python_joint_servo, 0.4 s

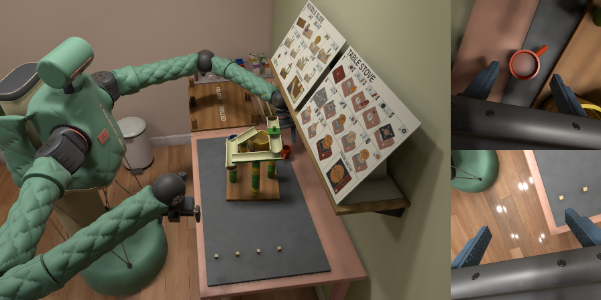R joints 115 86 -100 124 -67 94 128, 544 -450 274, -4 27 -96, 100 4 -3, 110. L joints 88 38 -92 82 -81 66 -29, 938 150 95, 14 -36 -92, -94 -33 -1, 76. Torso joints 515. Camera 769 -1113 1155, -7 75 -66, 100 6 -4
right.servo_j([2.011, 1.502, -1.737, 2.162, -1.162, 1.634, 2.241])
right.gripper.move(0.110)
left.servo_j([1.533, 0.666, -1.605, 1.435, -1.415, 1.145, -0.510])
left.gripper.move(0.076)
torso.move(0.515)

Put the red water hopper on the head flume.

right.servo_j([2.012, 1.501, -1.736, 2.161, -1.160, 1.636, 2.241])
left.servo_j([1.528, 0.663, -1.603, 1.426, -1.409, 1.145, -0.517])
torso.move(0.514)
